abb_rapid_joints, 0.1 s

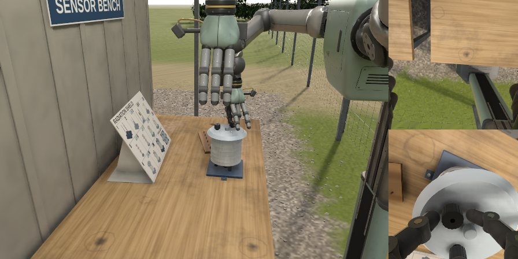R joints 93 50 -109 120 -72 -6 41, 430 -218 207, 0 5 -100, -48 88 4, 29, tips 0 -25 145, 23 96 135, 0 22 146, -23 93 137. L joints 156 51 -140 113 -84 36 -134, 448 353 496, 0 0 -100, 0 -100 0, 126, tips 0 76 145, 23 -74 147, 0 -74 147, -23 -74 147. Torso joints 939. Base. Camera 396 996 660, 15 -91 -38, -99 -16 0
T_ROB_R: MoveAbsJ [92.8,49.6,-108.8,120.1,-72.1,-5.7,40.7], vmax, fine, tool0;
T_ROB_R: g_MoveTo 29.1;
T_ROB_R: Set_thumb [0.0,-24.6,144.7];
T_ROB_R: Set_index [23.0,95.8,134.8];
T_ROB_R: Set_middle [0.0,22.2,146.0];
T_ROB_R: Set_ring [-23.0,92.5,137.0];
T_ROB_L: MoveAbsJ [156.2,51.1,-140.0,112.8,-83.7,36.1,-133.7], vmax, fine, tool0;
T_ROB_L: g_MoveTo 126.1;
T_ROB_L: Set_thumb [0.0,75.7,144.9];
T_ROB_L: Set_index [23.0,-74.0,146.6];
T_ROB_L: Set_middle [0.0,-74.0,146.6];
T_ROB_L: Set_ring [-23.0,-74.0,146.6];
Set_torso [939.2];
Set_base [0.0,0.0,0.0];

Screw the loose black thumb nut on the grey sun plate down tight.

T_ROB_R: MoveAbsJ [94.4,48.4,-110.8,119.4,-71.7,-4.4,11.5], vmax, fine, tool0;
T_ROB_R: g_MoveTo 29.6;
T_ROB_R: Set_thumb [0.0,-24.7,144.6];
T_ROB_R: Set_index [23.0,101.1,130.4];
T_ROB_R: Set_middle [0.0,22.5,146.1];
T_ROB_R: Set_ring [-23.0,101.3,130.2];
Set_base [0.0,-0.1,0.0];
